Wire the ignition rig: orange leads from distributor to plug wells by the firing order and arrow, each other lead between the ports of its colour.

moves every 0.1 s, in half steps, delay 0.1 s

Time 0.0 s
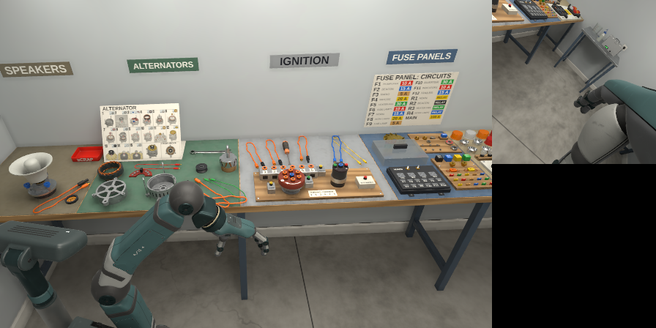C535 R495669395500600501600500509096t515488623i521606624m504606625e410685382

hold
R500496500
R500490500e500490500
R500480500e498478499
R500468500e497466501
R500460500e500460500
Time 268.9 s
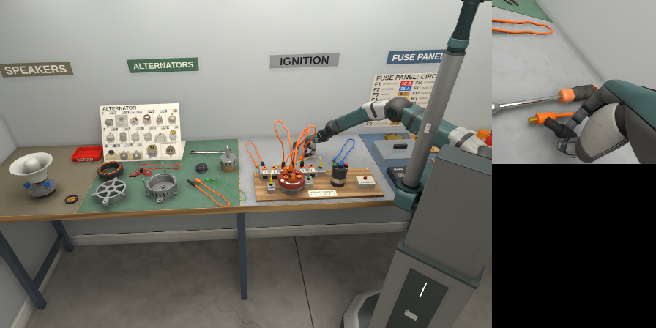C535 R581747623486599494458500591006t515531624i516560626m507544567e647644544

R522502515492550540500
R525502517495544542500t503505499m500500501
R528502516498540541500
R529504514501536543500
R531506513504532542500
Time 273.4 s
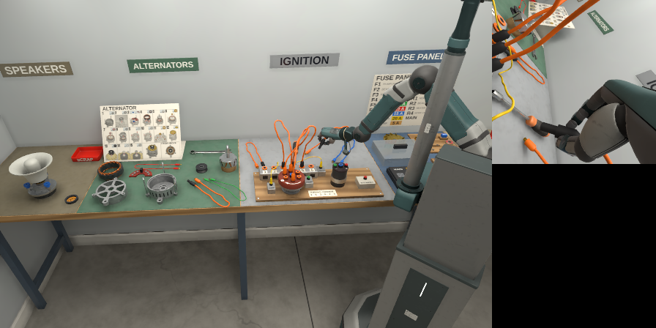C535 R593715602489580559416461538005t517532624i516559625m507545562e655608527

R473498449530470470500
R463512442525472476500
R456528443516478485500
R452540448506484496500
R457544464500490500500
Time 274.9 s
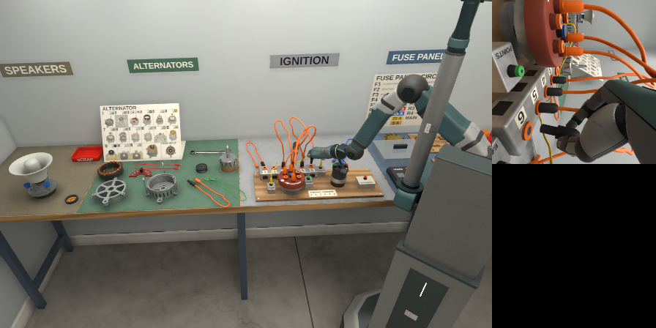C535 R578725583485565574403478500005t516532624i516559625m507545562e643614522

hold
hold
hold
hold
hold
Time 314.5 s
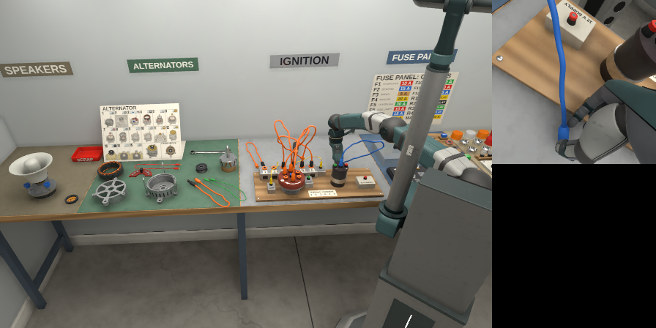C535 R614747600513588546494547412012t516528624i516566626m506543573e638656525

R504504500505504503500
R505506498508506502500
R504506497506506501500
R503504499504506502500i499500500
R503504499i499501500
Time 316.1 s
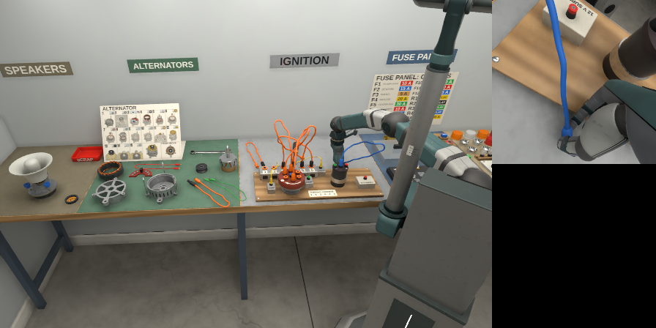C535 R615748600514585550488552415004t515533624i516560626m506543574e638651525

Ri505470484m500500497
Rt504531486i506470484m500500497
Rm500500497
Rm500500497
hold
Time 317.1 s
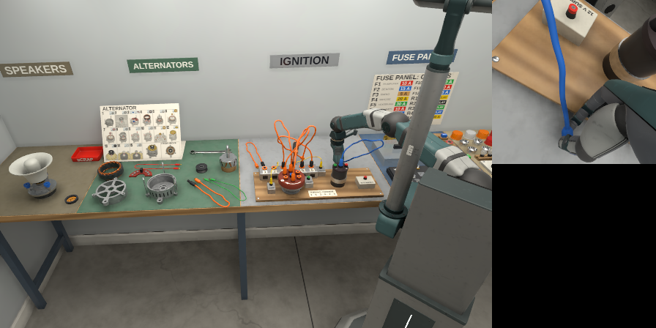C535 R615748600515585550488552415002t514534624i516558625m506544565e638651525

R515446501510520503500
R520436496513528504500
R526438492515536505500
R531444486515546505500
R536448482516552508500
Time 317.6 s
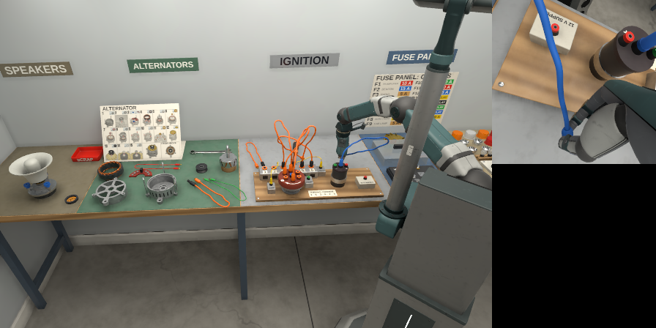C535 R621734600526580555466560428002t514534624i516558625m506544563e641634522

R536450480515554510500
R536452482515554510500
R536454484516552512500
R537454483515552514500t506532486m500501500
R534454481513554515500
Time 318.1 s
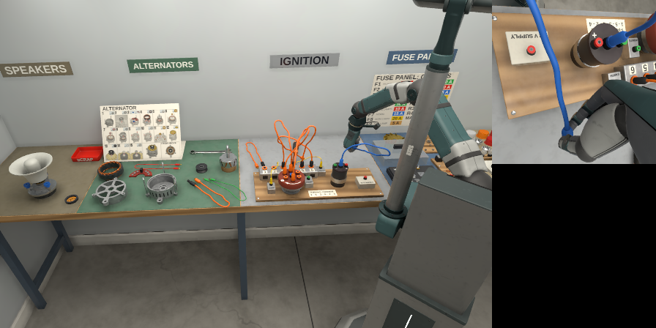C535 R632720595544575549431563465002t514534624i516558625m506544563e648614513

R529456481512554517500
R526460479512552517500
R522462477511552519500
R518462476512552521500
R515466474512550521500
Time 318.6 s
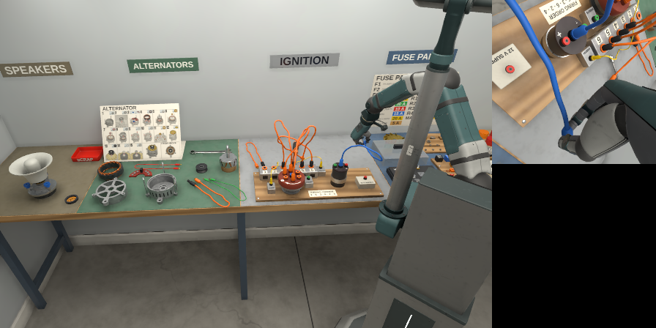C535 R639709588552579532415551512002t515534624i516558625m506545563e655601503

R513468473509550522500
R511468472508550524500
R513468473508550526500
R514468471509550527500
R514468471508550529500
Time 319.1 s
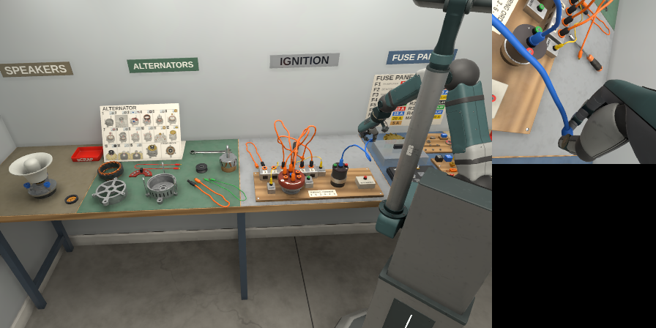C535 R642700580544588516422529556002t515534624i516558625m506545563e660591492

R511470472508548530500
R507472472508546530500
R503476470507546532500
R495482469506544534500
R487486467505544536500
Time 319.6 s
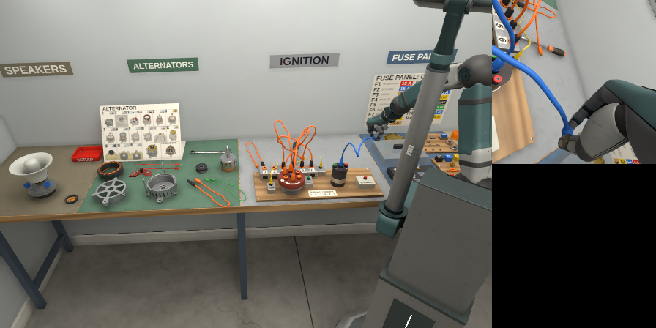C535 R643693572521597508450504587002t515534624i516558625m506545563e664584479

R478492467501542538500
R472496466501540540500
R467498466501538540500
R463502467500538542500
R461504466501536545500
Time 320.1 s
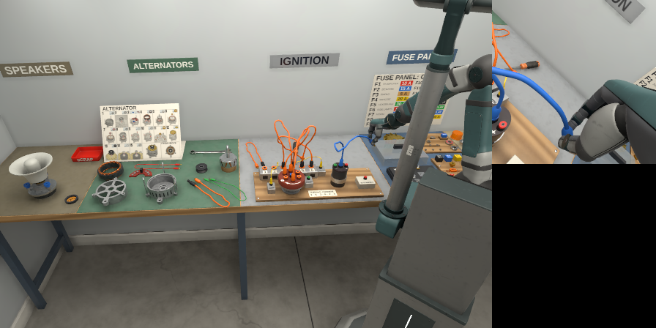C535 R635691562487599507488491599002t515534624i516558625m506545563e665581470

R452510466502532547500
R436520467502528550500
R421530471503518548500
R408540478508508544500
R406544483509500537500
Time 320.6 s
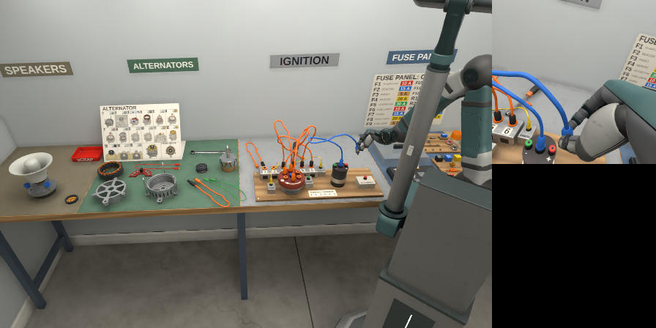C535 R617696554449584517517490598002t515534624i516558625m506545563e661582471

R405544490508494530500
R407540495505490522500
R409536500503488512500
R411532504501486507500
R415530506501486503500
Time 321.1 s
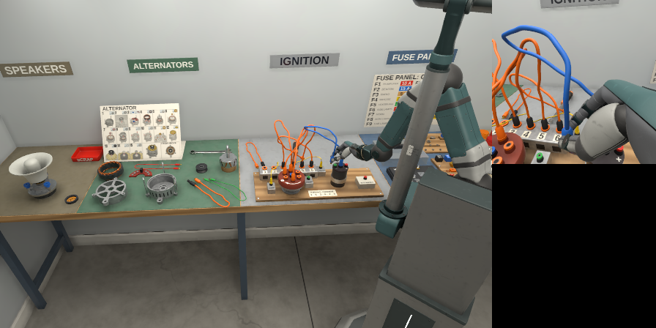C535 R591707553431571517513489599002t515534624i516558625m506545563e646592487

R417528506500486500500
R419528507500488500500
R432524507499490502500
R462512504
R491502500500498500500
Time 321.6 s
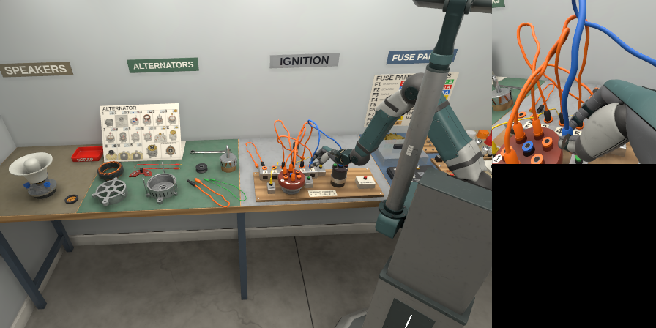C535 R570714554429570509502490599002t515534624i516558625m506545563e633602493

hold
hold
Rt507532485i506471485
hold
hold
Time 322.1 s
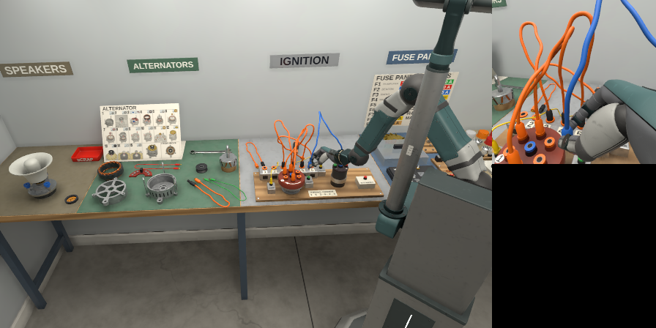C535 R570714554429570509502489599002t515534624i516558625m506545563e633602493

hold
hold
hold
hold
R496500500
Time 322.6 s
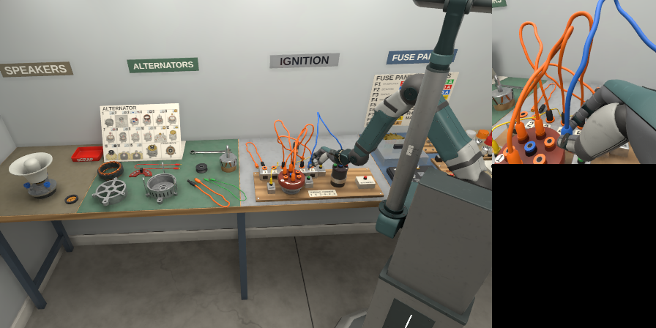C535 R570714554429570509502489599002t517534624i516558625m506545563e633602493

R475506501503494495500
R454514504503488490500
R444516506503488490500
R446514505503488490500
R454510502501490494500t503532485
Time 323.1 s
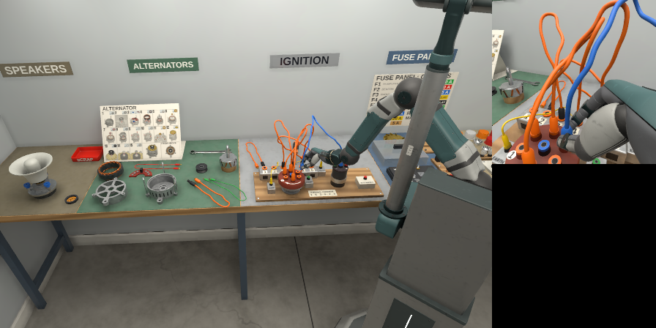C535 R560718555433575504493488599002t517534624i516558625m506545563e629606494

R462508500501494498500
R469506500500496500500
R473506500500496500500
R485502499
hold
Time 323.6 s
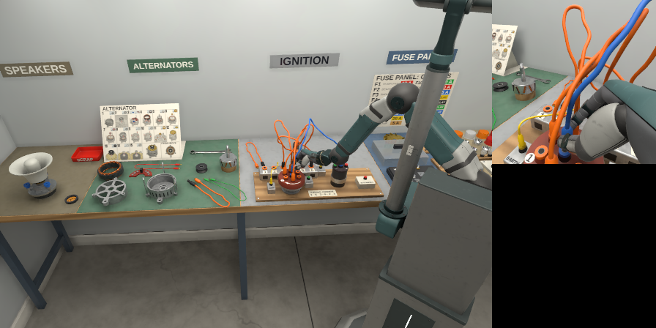C535 R551720555435576501487488598002t516534624i516558625m506545563e624610494

hold
hold
R500502500
R502504501
R502506501
R502506501
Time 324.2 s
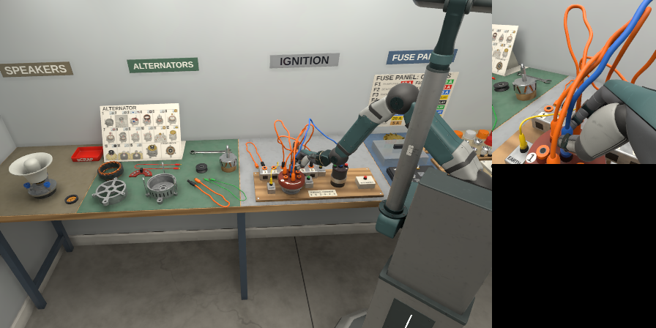C535 R551720555435576501487488598002t516534624i516558625m506545563e624610495

R500506500
R500504500
R497504501
R497506501
R498506499
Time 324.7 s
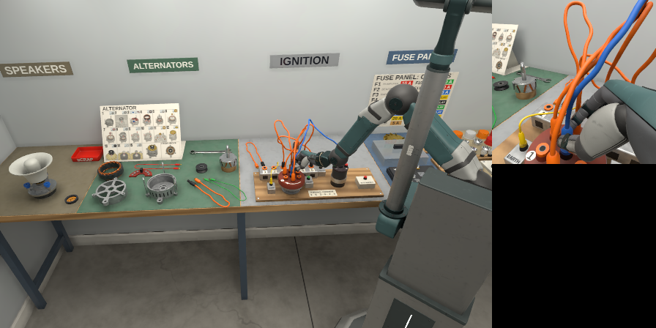C535 R551721555435576501487488598002t516534624i516558625m506545563e623611495

R502508496
R504508497
R503510499
R502510501
R501510503
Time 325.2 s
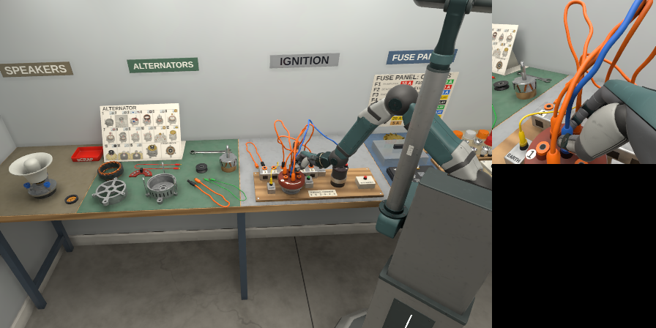C535 R551722555435576501487487598002t516534624i516558625m506545563e623612495

R500508500
R501508498
hold
hold
R500504500t501517494i503484494
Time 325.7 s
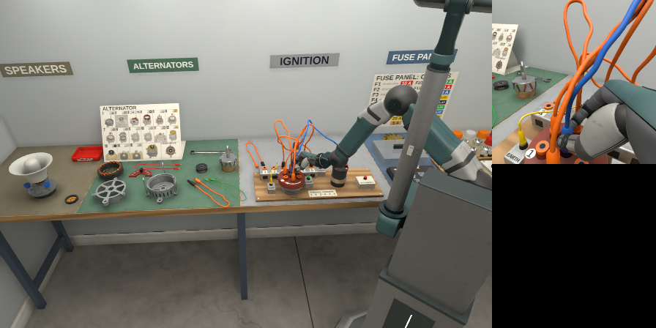C535 R551722555434576501487487598002t517534624i516558625m506545563e623612496

R500500500t501500500i500499500
Rt500498500i500502500
R500500500t500496500i499504500
R500492500
R499482502
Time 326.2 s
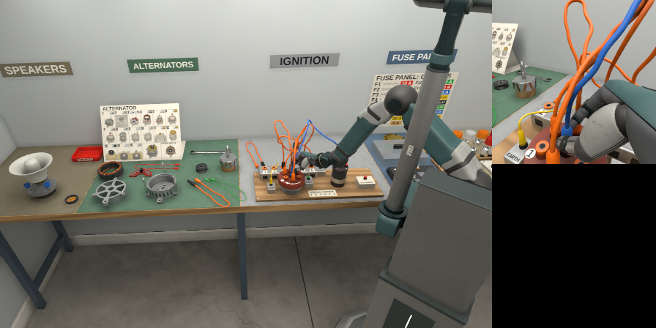C535 R551722555435576501487488598006t517532624i516561625m506545563e623612495

Rm500499503
R500496500t499499500i500501500m500498504
Rm500499507
Ri500501500m500500505
Rt499504500i500495500m500501507
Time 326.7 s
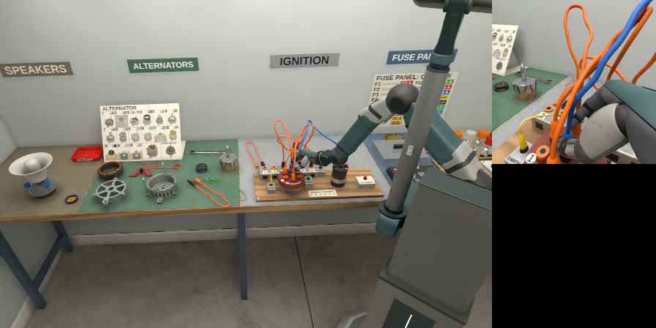C535 R551720555435576501487488598009t516529624i515564625m506543567e624611495

R503498499i500495500
hold
Rt500499500i501495500
Ri501495500
Rt500501500i500499500
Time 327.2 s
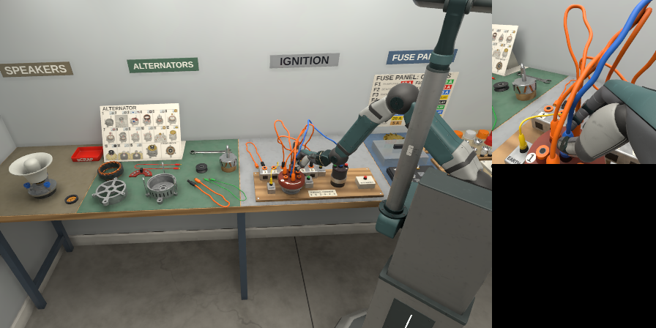C535 R551720555435576501487488598005t515532624i516559626m506544574e624610495

R501500498t501514496i502488495m500500499
Rt502522493i503481491m500500497
hold
R501506498i503482492m500500497
R501510498t502520493i504481492m500500497
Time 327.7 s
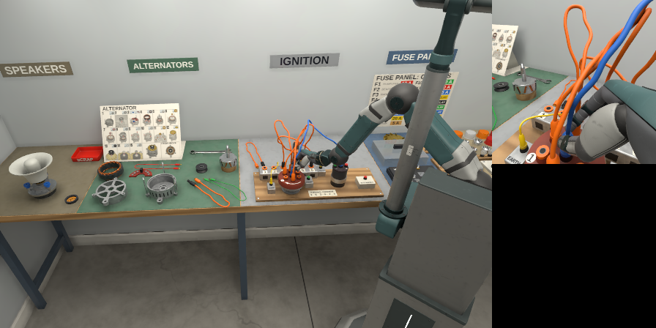C535 R551720555435576501487488598001t516534624i516556625m506544572e624610495

R502514496t502523491i504479490m500500497
R502520496t502527489i505475487m500500497
R502524496t502530486i506471484m500500497
R502526496t503534483i506467481m500500497
R503532495t504537481i507464478m500500497
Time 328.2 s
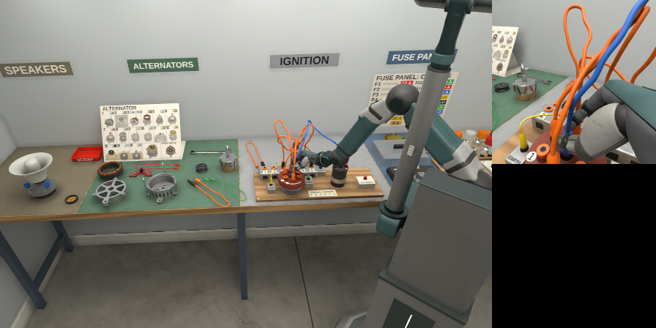C535 R551720555434575502487487598000t517535624i517556625m507544567e623611495

R505534494t504539478i508462475m500500497
R506534492i508461475
R503534490496498494500m500501498
hold
hold
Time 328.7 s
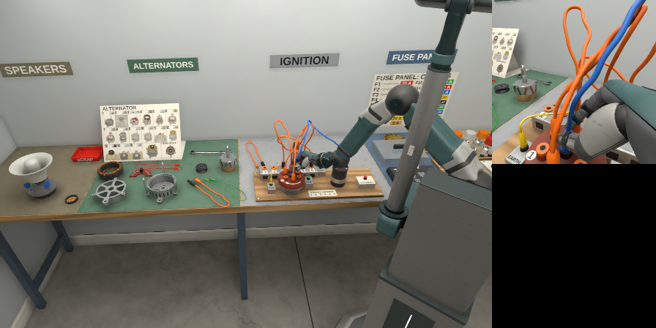C535 R551721554434575502487486598000t518537623i517558625m507545563e623611495

R501534494
R503534495
hold
hold
R500524496
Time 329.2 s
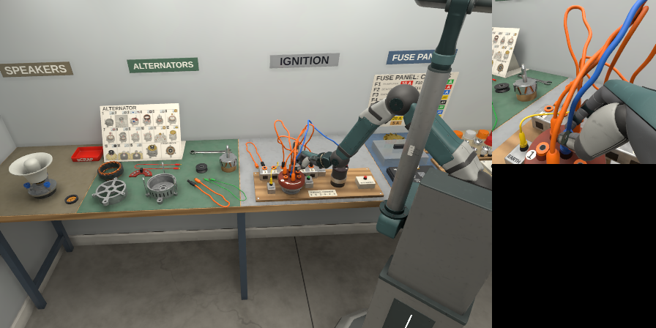C535 R551721554434575502487485598000t518537623i517558625m507545563e623612495

R498516495
R495514496
R495514497
R495516497
R495518497
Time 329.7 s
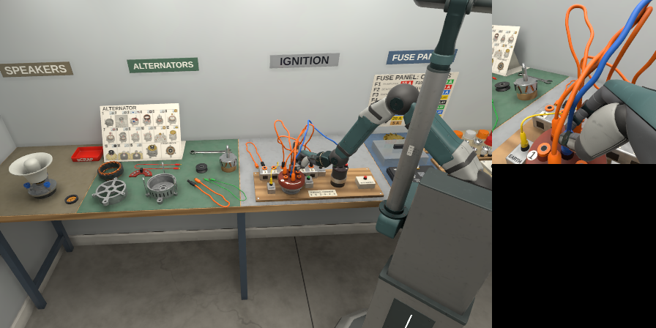C535 R551721554435576501487487598000t517537623i517557625m507545563e623611495

R497522496
R499524497
R500526496
R500526496
R503524495
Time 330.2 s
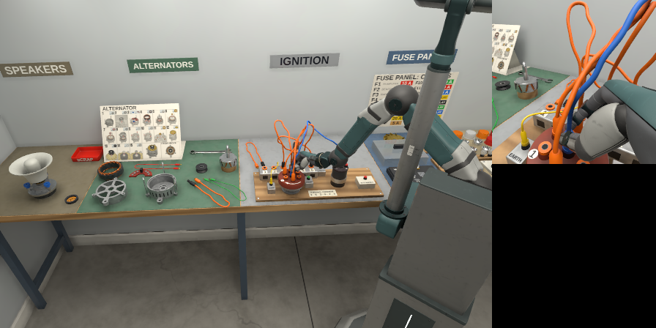C535 R550722555435576501486487598000t517537623i517557625m507545563e622612495

R504526495
R504526497
hold
R502526496
R500526496
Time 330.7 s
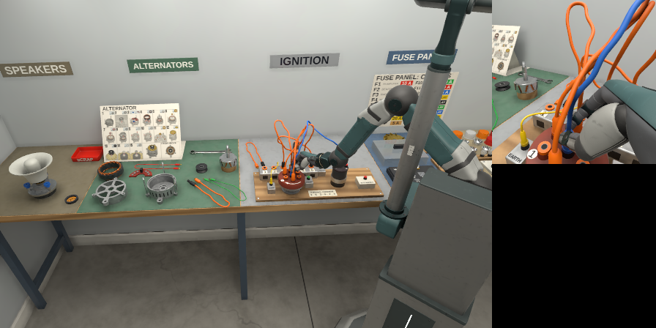C535 R551722555434575502487486598000t517537623i517558625m507545563e622612495

hold
hold
R501512498t503534482i507463478m500499501
R500502500t500519492i503478490m500499505
R500500500t499499500i500499499m500499508
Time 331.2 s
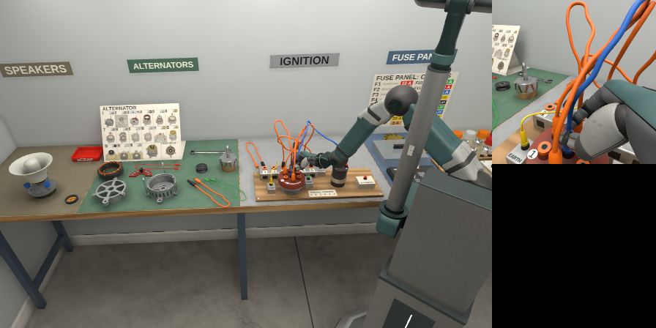C535 R550722555435576501486487598000t517538623i517558625m507545563e623612495

Rt498492501i498507500m500499509
Rt498491501i497508500m500499507
Rt497492501i497507500
Rt499496501i498503500
R501500498i499500500
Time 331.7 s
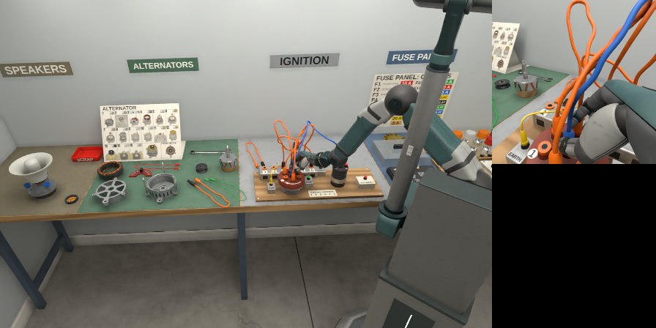C535 R550722555435576501486488598009t516530624i516565625m507543574e623611495

R504500497
R517496497500502500500i500499500
R535488497500504500500
R547482494500506500500t499497501
R554478490500506500500t499500500
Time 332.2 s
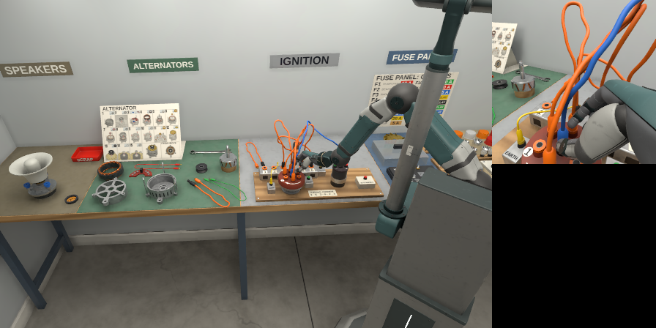C535 R554721554436576501488488599011t515528624i515565625m507543574e625609495

R568470484502506496500t500501500
R584460478503506495500
R592452476502506492500
R593450478503506490500
R593446487504504487500
